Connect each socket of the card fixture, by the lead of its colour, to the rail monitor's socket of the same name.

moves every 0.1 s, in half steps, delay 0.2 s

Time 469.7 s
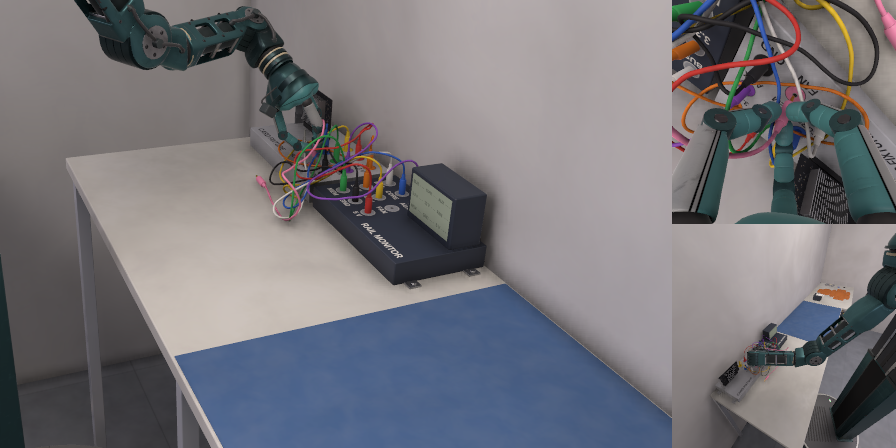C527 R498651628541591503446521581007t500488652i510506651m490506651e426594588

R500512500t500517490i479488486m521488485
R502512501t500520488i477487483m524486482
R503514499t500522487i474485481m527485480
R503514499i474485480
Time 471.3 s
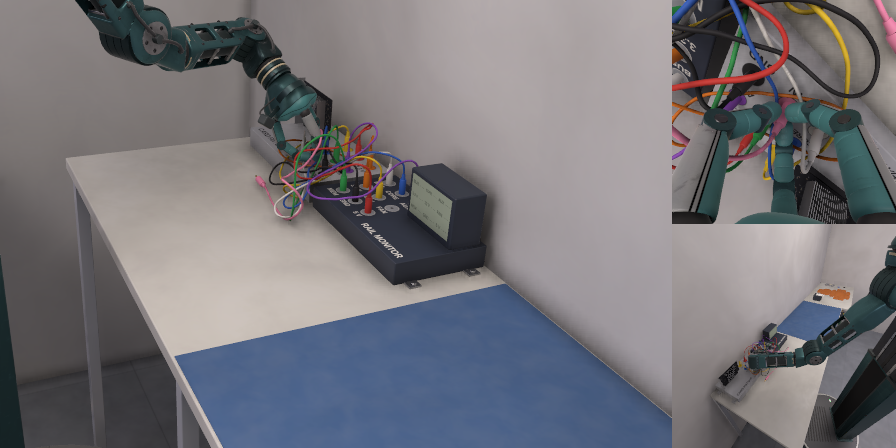C527 R497656628542591504446521581006t500488652i509505650m490506651e427593589

R500500500t500507496i492495495m510494494
R498500499t500495500i505503501m497502500
R497496498t500493501i508505502m493504501
R494488498501500498500t500493501i509505502m493504501
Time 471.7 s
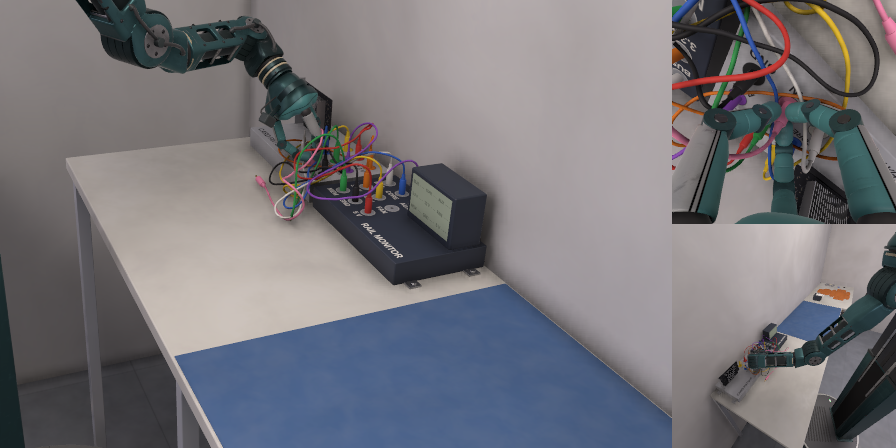C527 R498655628541591503446521581007t500487652i509505650m489506651e426594588

R496478500t500494501i508505502
R497466501i506503502m499501501
R497446501i502501501
R494428501503500499500t500501500i498499500
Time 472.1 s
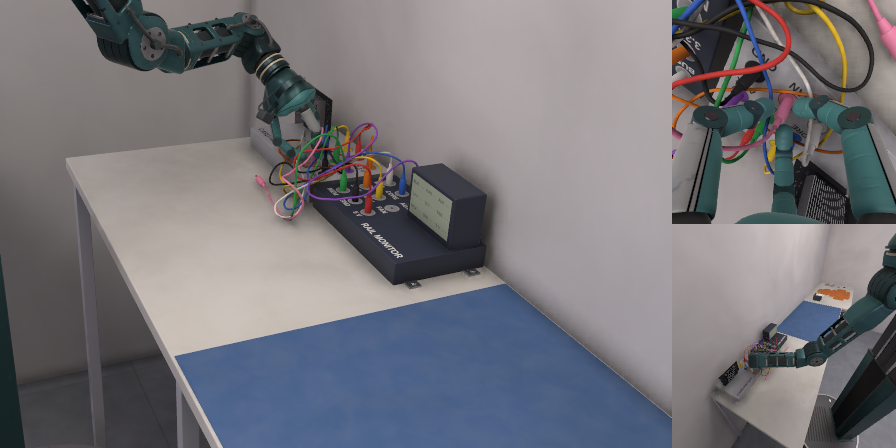C527 R497653628541591504446521581023t500480653i517510652m483510652e425595587

R481420500514502497500t500502500
R467422495531504496500
R453440488554510502500
R444464480572518511500
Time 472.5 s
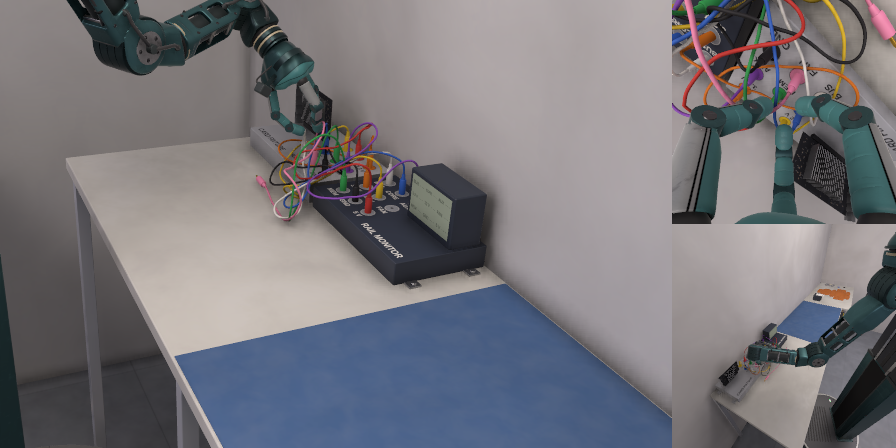C527 R494636629543590510447516583024t500480653i518510653m483510653e421598583

R442488472575526525500
R445504467569530537500t500501499i499499499m502499499
R455518466560534546500t500501500i499499500m501499500
R462528466553538554500
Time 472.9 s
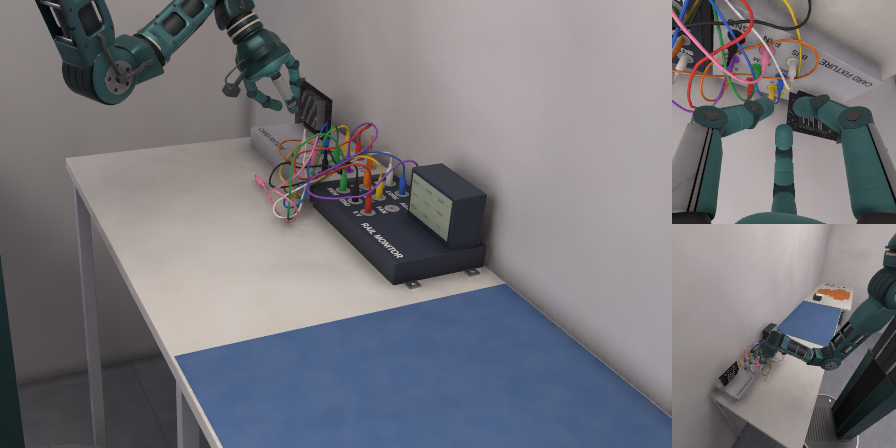C527 R483630626539581543458474587023t500480653i517510653m483510653e414604570

R471538467545540560500
R480544468538540563500
R491552470534540565500
R499556473532538564500
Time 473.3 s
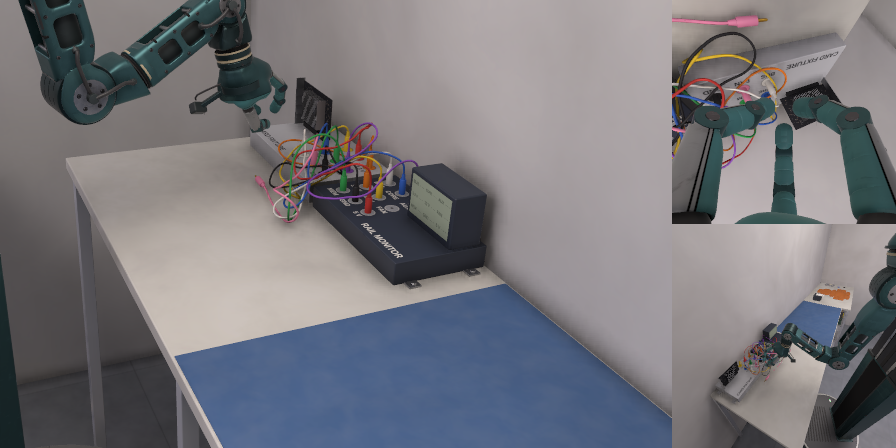C527 R474635619526571565500432573021t500481653i516509653m484509653e410607559

R506548480525530557500
R509538487519518548500
R508524491522502540500
R507516493526490534500
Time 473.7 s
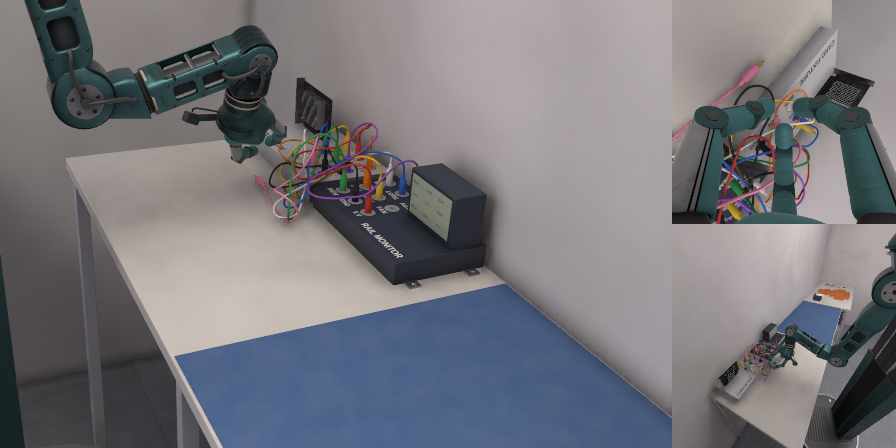C527 R473646613514564576551430550021t500481653i516509653m484509653e413607555

R510518492514484526500
R512526493499482521500
R508520495494488513500
hold
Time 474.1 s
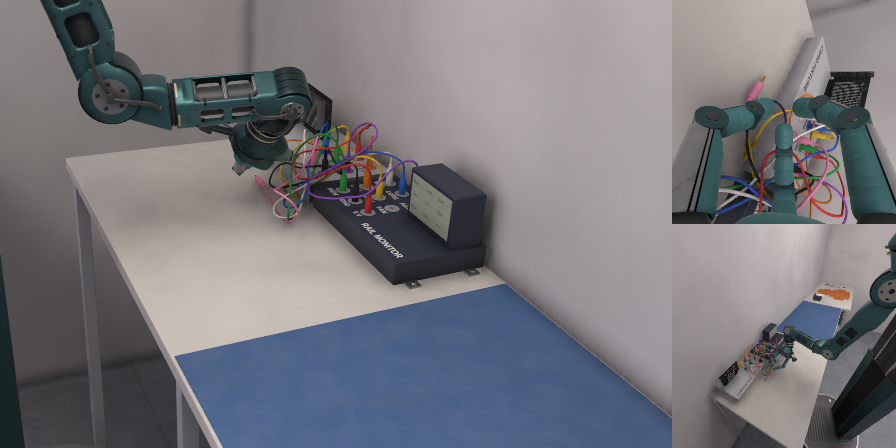C527 R475651611493553584567440544021t500481653i516509653m484509653e428602557

hold
hold
hold
hold
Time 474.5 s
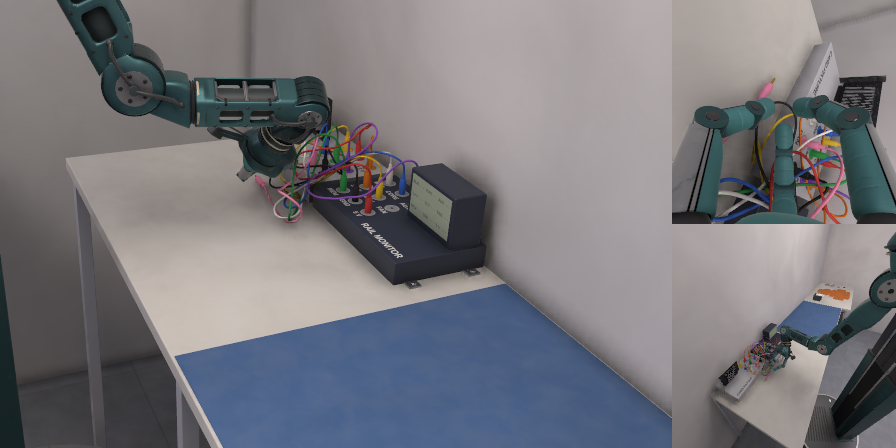C527 R475653611488555583567443547021t500481653i516509653m484509653e430602557

R500506512496500500500t500502499i497498499m503498499
R498512522492500502500t500506498i493496497m507496497
R496514524488498504500t500502499i498499499m502499499
R495514523485498505500t500499501i501501501m499501501
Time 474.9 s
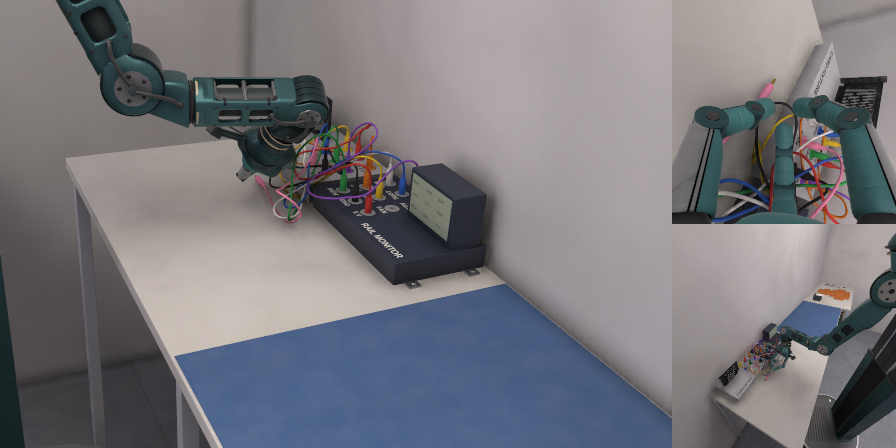C527 R475654613488557582567444548018t500482652i515508652m485508652e431601558

R498516525481496507500t500498501
R500520526479494510500
R500524526474496511500
R499528528470498509500
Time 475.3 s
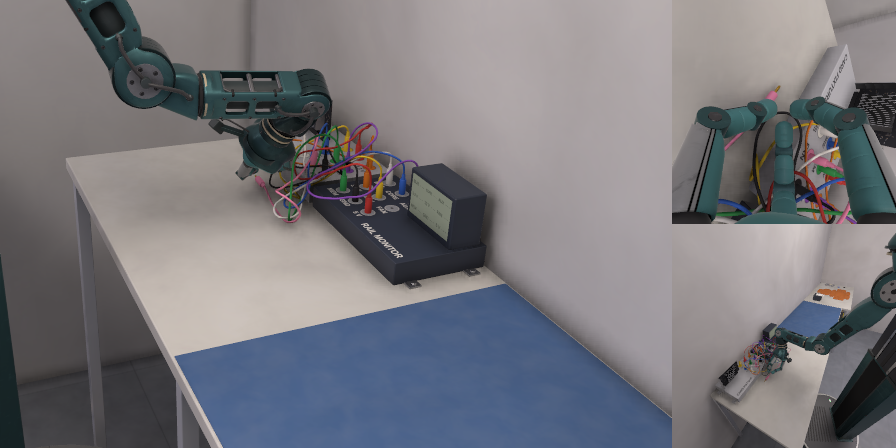C527 R474657618483565574568454556016t500483652i514508652m486508652e436598564

R499526521479500503500
R498522511
R497518501
R498512499
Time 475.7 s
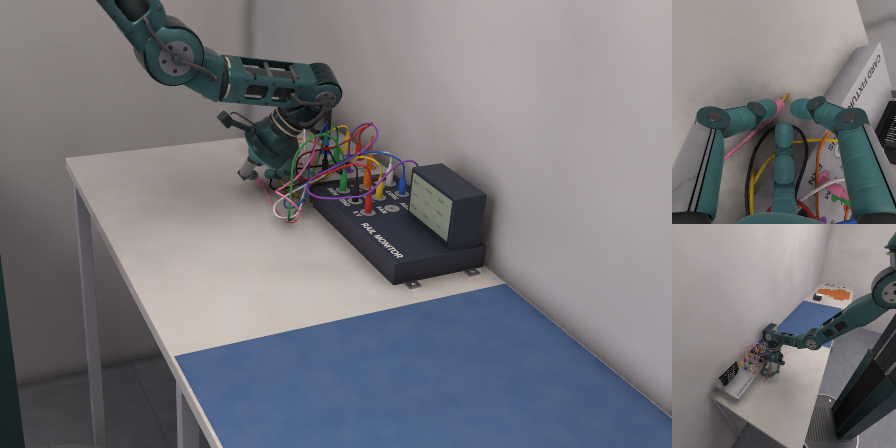C527 R474663622479576562570467564016t500483652i514508652m486508653e442593571

R500508500
R502506501t500502500i498499500m503499500
R502508501t500505500i496498500m505497500
R500508500i496497500
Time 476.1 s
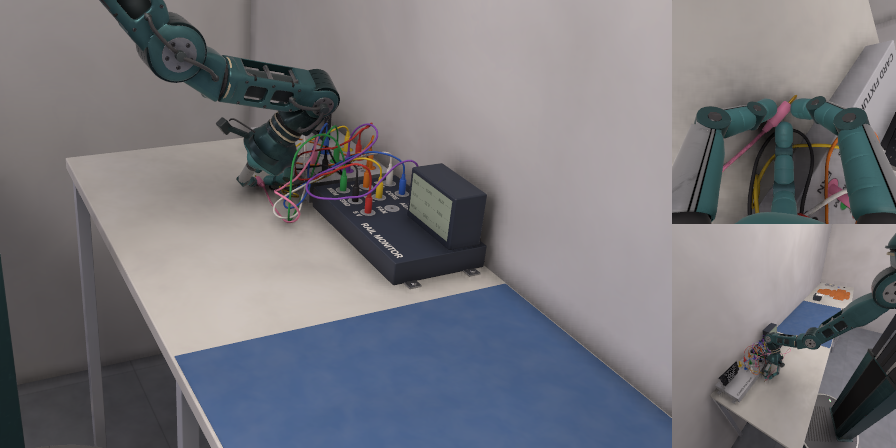C527 R474666622479576562570467564016t500483652i514508652m486508653e443592571

R498508499t500501500i498499499m502499499
Rt500504498i494497497m507496496
Rt500507497i492495495m510494494
Rm510494495
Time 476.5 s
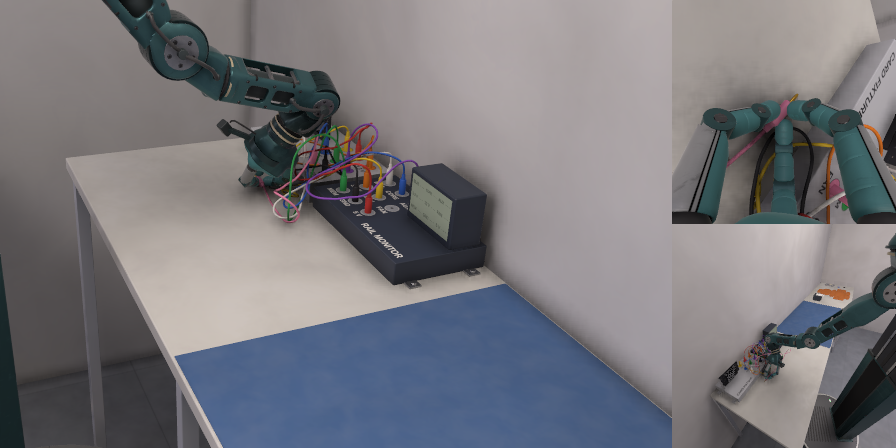C527 R474666622479575563570466563009t500487652i510506652m488507653e443592571

R500500500i496498498
R497492501499502502500
R494482498499508502500
R493474496500510500500t500504498i501501501m507496497
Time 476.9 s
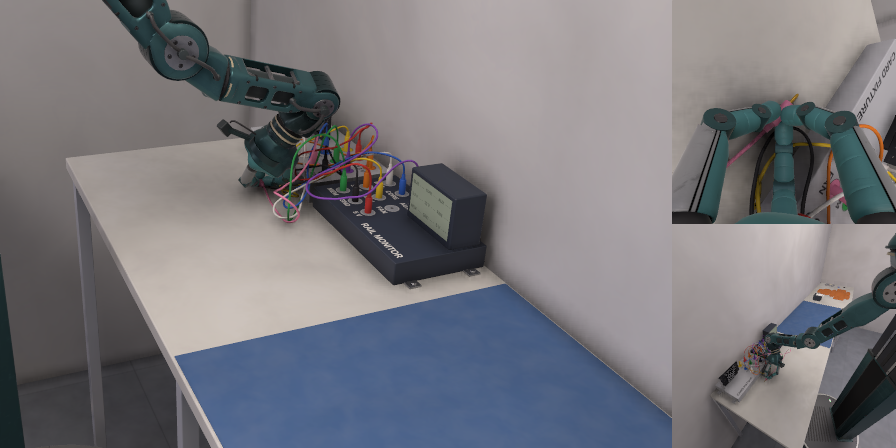C527 R474666622479576562570467563003t500487652i504502648m489506652e443592571

R495480497t500503499i503502502m505497498
hold
R500500500500502500500
hold
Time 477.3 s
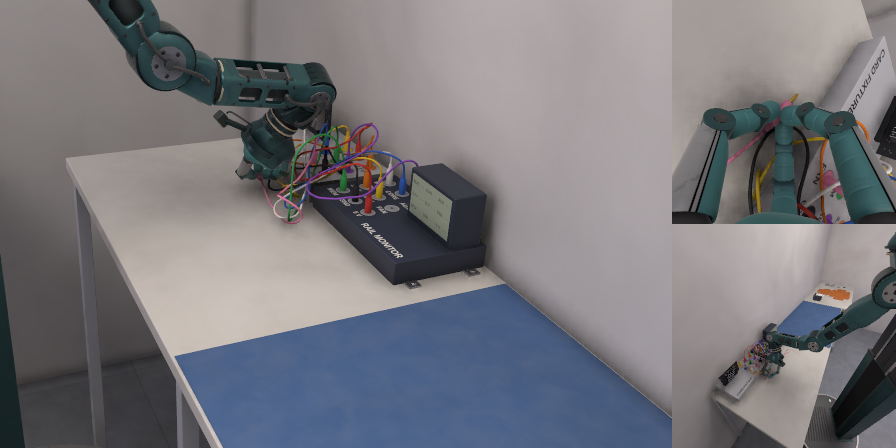C527 R473662622482576563573467560004t500487652i505503649m489506653e439595569

hold
hold
R490494493507512497500
R481488485512526496500
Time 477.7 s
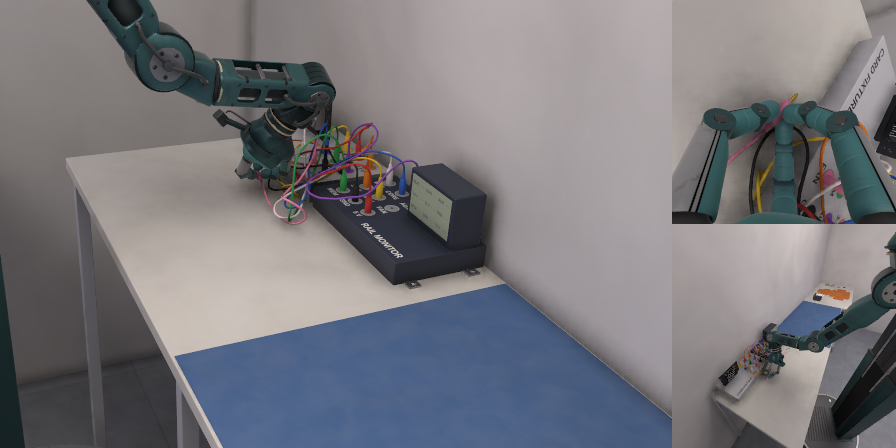C527 R473662622483576563574467559006t500486653i507504650m489506653e438596569

R476488478509532497500
R479490474501536498500
R481492471496538502500
R484492466497540505500
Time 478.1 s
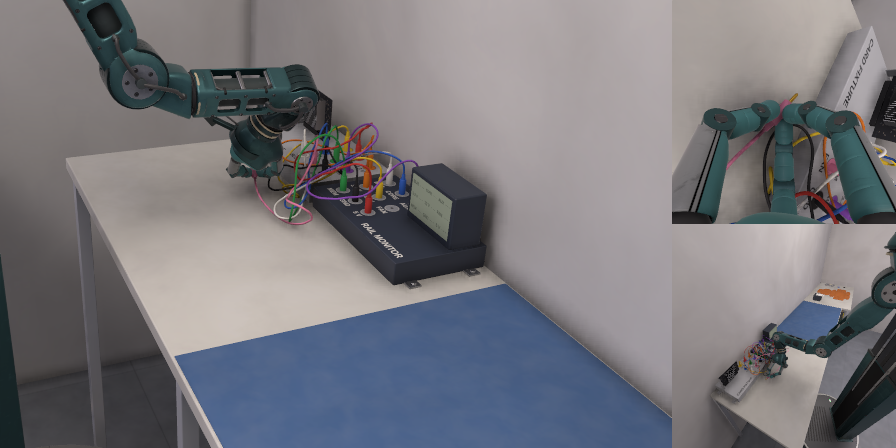C527 R470660618497573569582463543006t500486653i507504650m489506653e424604561

R487492461498544506500
R489490455498546506500
R489490450498548503500
R492492450499550502500
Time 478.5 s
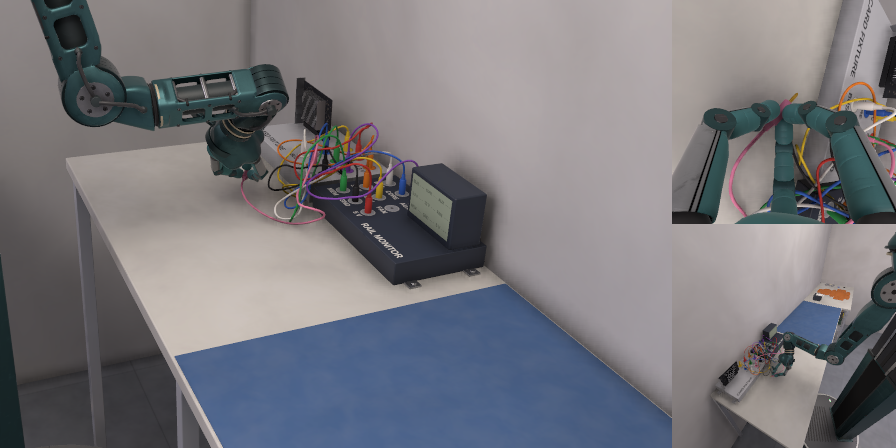C527 R467658610516575565593467516006t500486653i507504650m489506653e410607554

R497492446500550500500
R504492438500550500500
R516492427500544500500
R528494416500536500500
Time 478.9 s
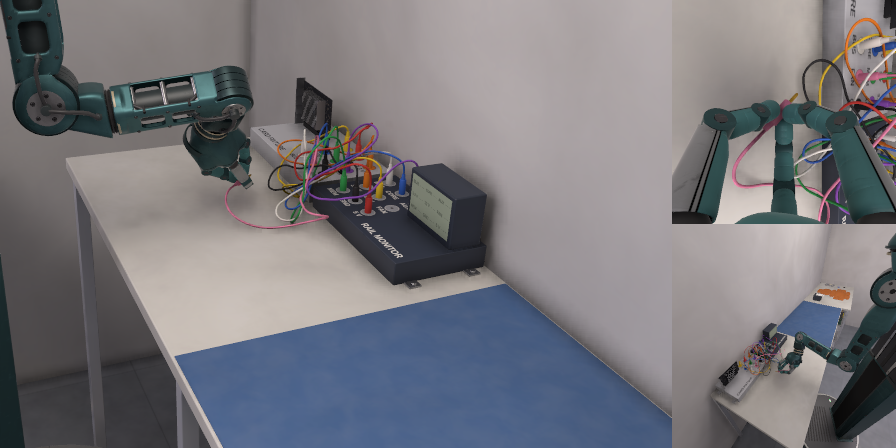C527 R467657600535575556594468486006t500486653i507504650m489506653e399608550

R537494410500530500500
R542494413500528500500
R547494416498530499500t500505497i498499499m507496496
R551496418498528499500t500506497m508495496
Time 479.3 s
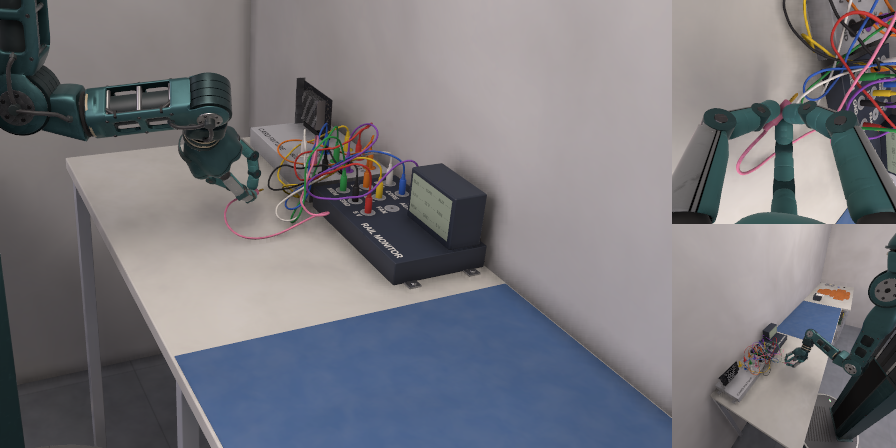C527 R473655580550575543585468458006t500486653i507504650m489506653e394608550

R557496423498524499500t500505498m507496497
R567494429500518500500t500504499i501500501m505497498
R576494437499510502500m505497497
R581496448499506502500
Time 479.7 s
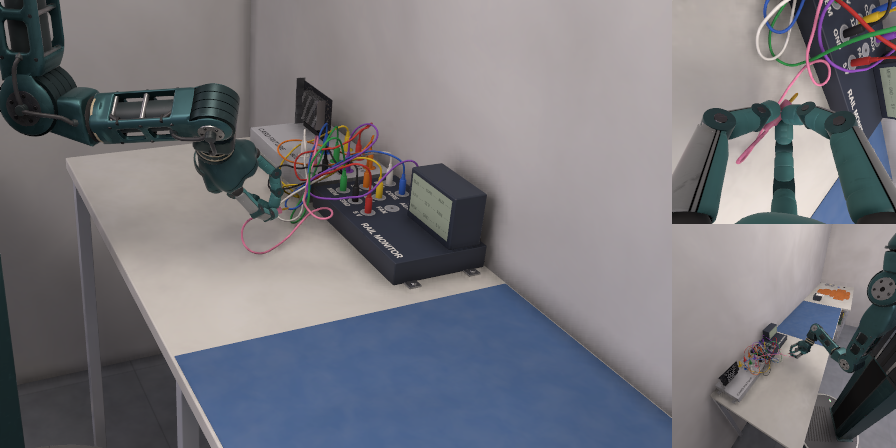C527 R483654564557575534576468444004t500487652i505503650m489506653e400608549

R581496460
R579496470498504499500
R573498483
R565500495
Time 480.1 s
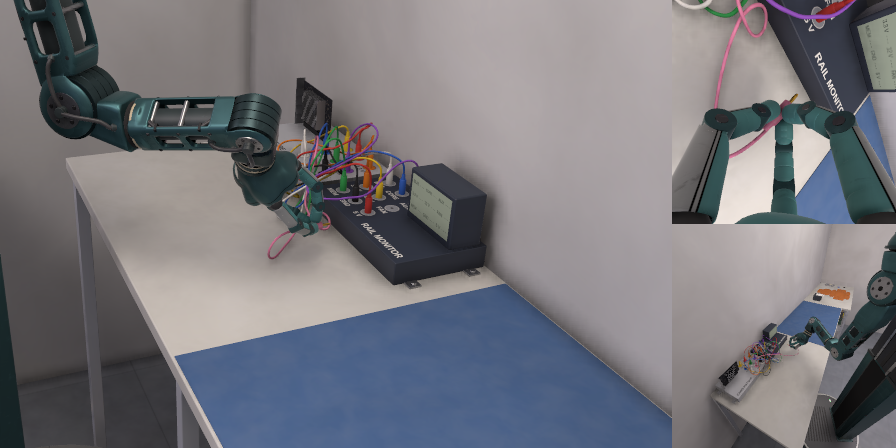C527 R500653553558576531573469440005t500487653i506504651m489506653e417606544

R556502505t500505498i499500499m506496497
R549504513t500504498
R536508514m506497497
R526512512i501500500
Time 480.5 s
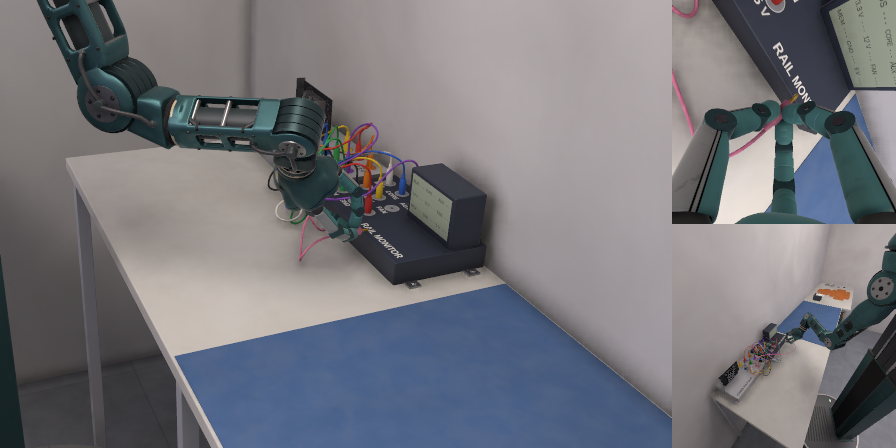C527 R516653551559576529572468439005t500487653i506503650m489506653e433600540

R515516507
R506514502
R498512499503500495500
R497508498505500489500t500503498m504498498
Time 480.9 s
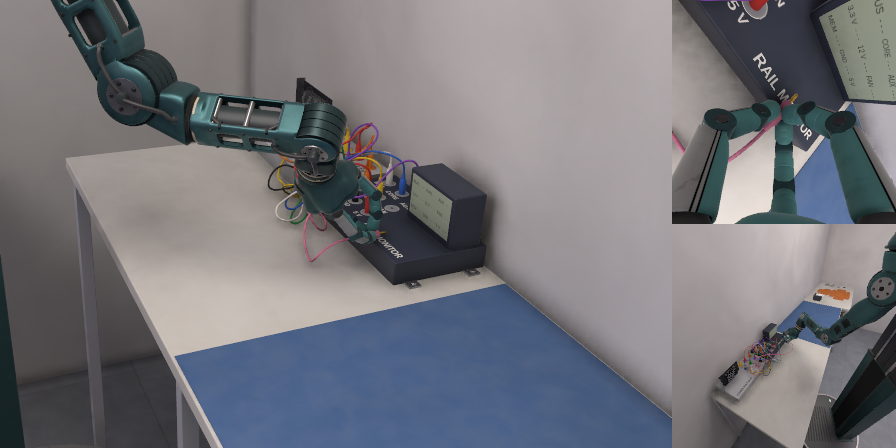C527 R521655553559575529572468439005t500487653i506503650m489506653e436599541

R496510500507502485500t500501500m501499500
R497512498507502485500t500499500m499500500
R496514500506500487500t500499500i501501500m499501500
R496516500505500489500t500498500i502501500m498501500
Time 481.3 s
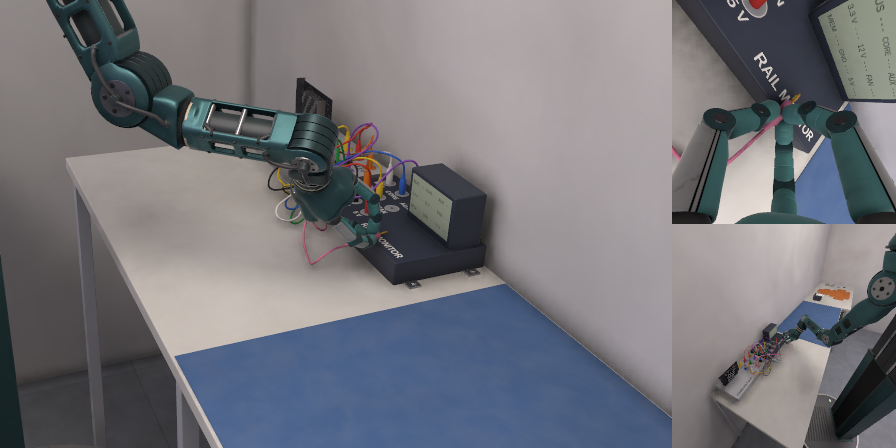C527 R521657553565569532569464437006t500486653i506504650m489506653e432600540

R498516499505500492500t500497500i503501500m497502500
R498512499503500495500t500497500i502501500m497502500
R497508501i500500499
Rt500499500m496502501
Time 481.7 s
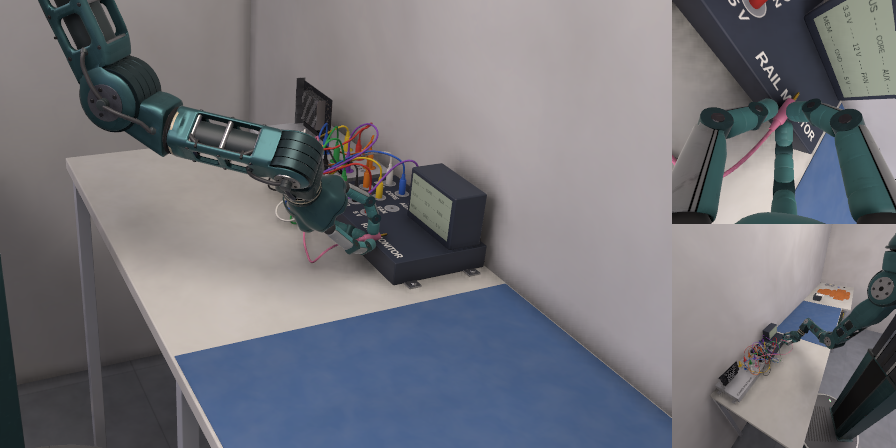C527 R521658553571562535566461436013t500483653i511506651m488507652e430602540

Ri498499499m499501500
Ri497498499
hold
Ri496498499
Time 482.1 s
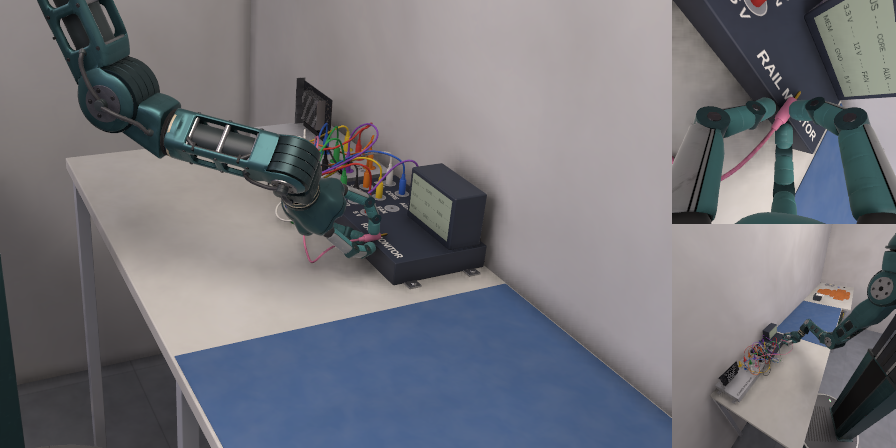C527 R521659553571561535566461436017t500482653i513507651m484509653e430602540

Rt500504500i502501502m503498500
Rt500506500i503502502m505497500
Rt500506499
Rt500506499m505497499
Rt500501499i499500499m501499499
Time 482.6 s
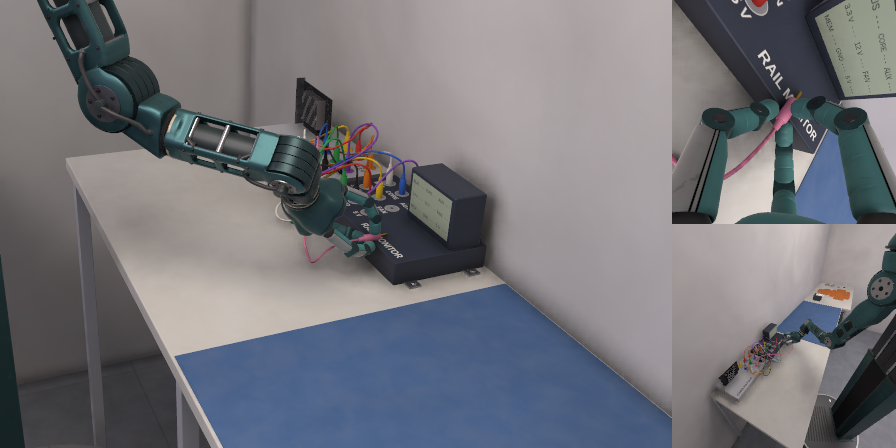C527 R520659553571561535566461436014t500486653i515509652m487507653e430602540

Rt500506497i491495496m508495495
Rt500511494i484491492m515492491
Rt500515492i480488488m519489488
hold
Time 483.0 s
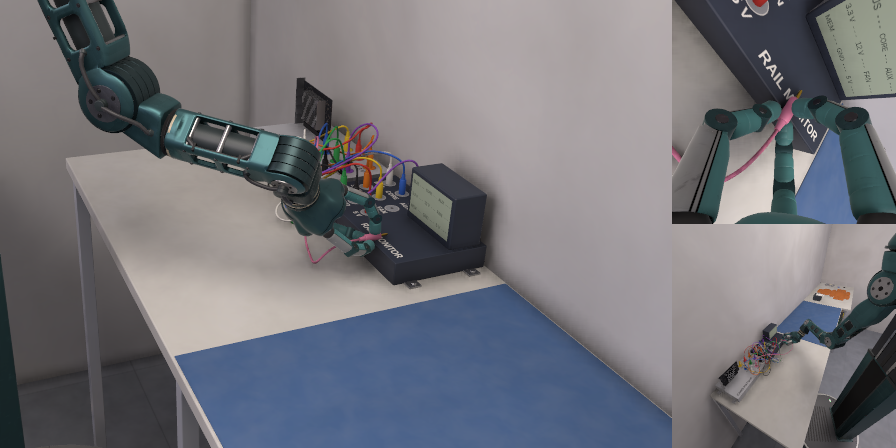C527 R520659553571562535566461436011t500488652i515509652m489506652e430602540

hold
R500502500m517491489
R500500500
R500498500
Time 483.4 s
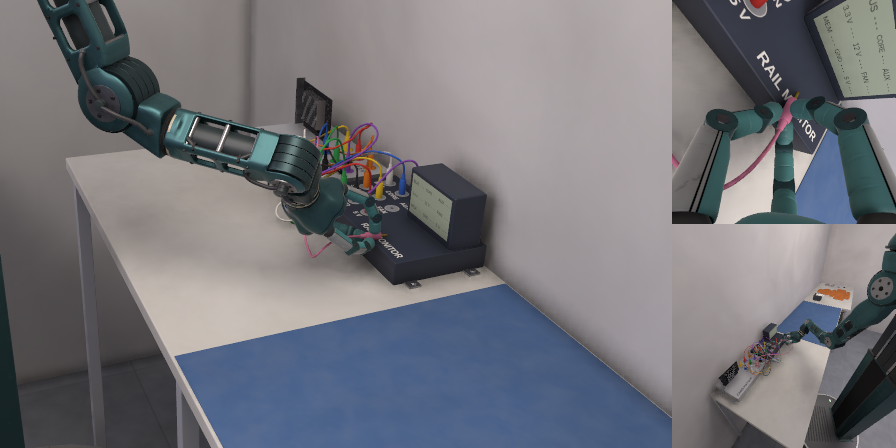C527 R521658553571561535566461436008t500489652i514508652m491505651e430602540

R500494500
R497486501
R490470501i483490490m517491489
R480460501499498497500
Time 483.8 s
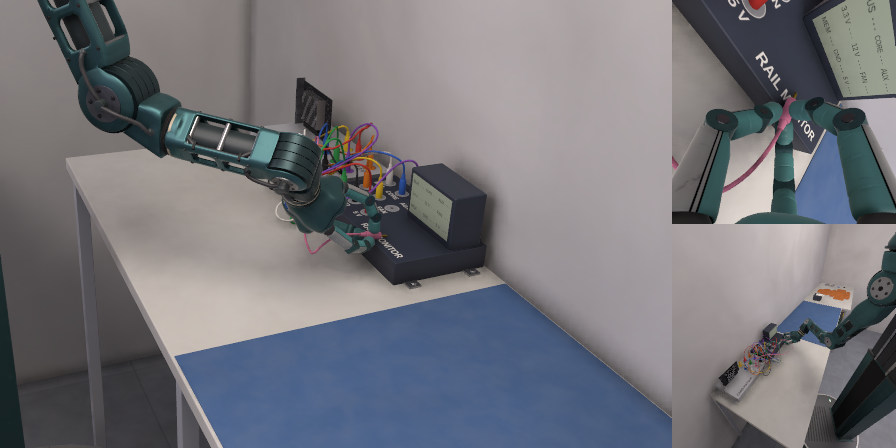C527 R520658553571562535566461436007t500489652i512507651m491505651e430602540

R472452503486492484500
R470446509471484472500
R471446519456472462500
R476450530447462456500
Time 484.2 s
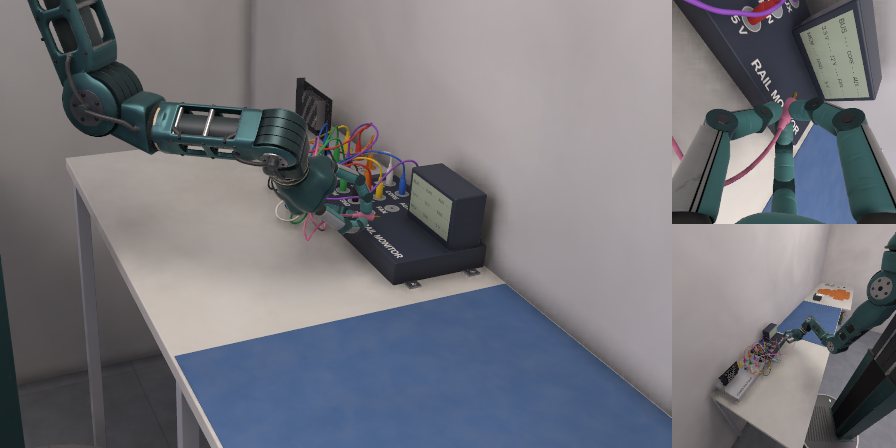C527 R516648553574559533565452441007t500489652i512507651m491505651e423604542

R483456537442456457500
R490462541437452461500
R496468543435448468500
R502474544435448472500
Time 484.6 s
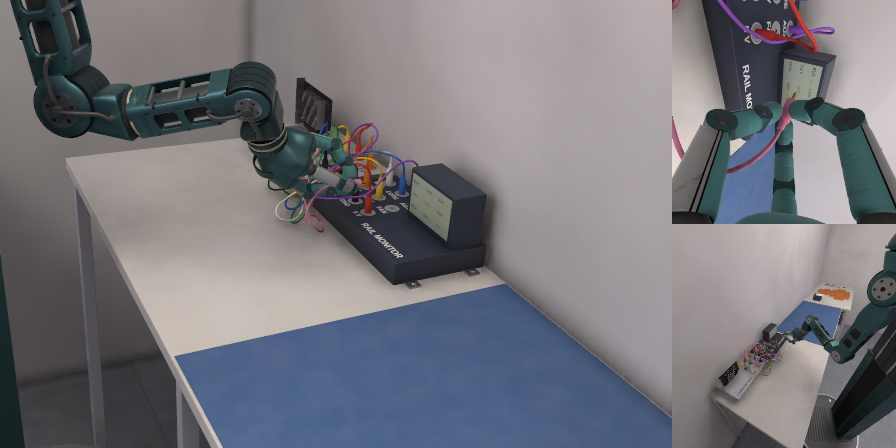C527 R511637561580548535553415494007t500489652i512507651m491505651e410608548

R508478546434448474500
R513482546433448475500
R518488545431448481500
R525492542429448488500
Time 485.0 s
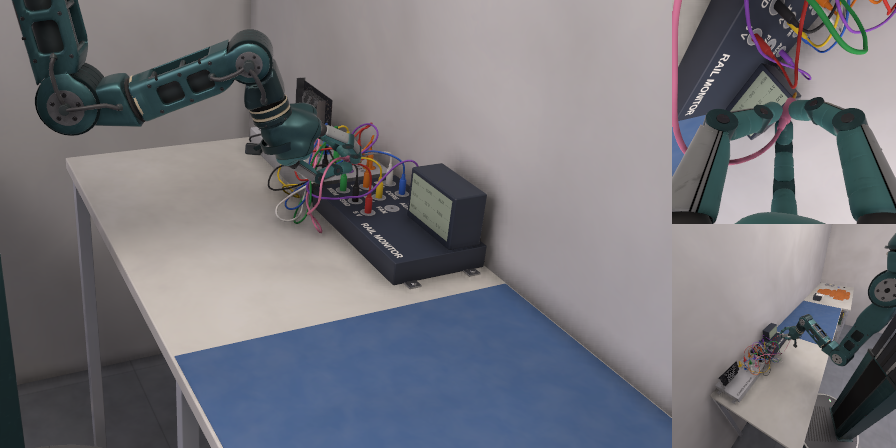C527 R512632570576551541531417546007t500489652i512507651m491505651e410608550

R530498541429450492500
R537500543427452495500
R542500542423454500500
R549500539422456507500
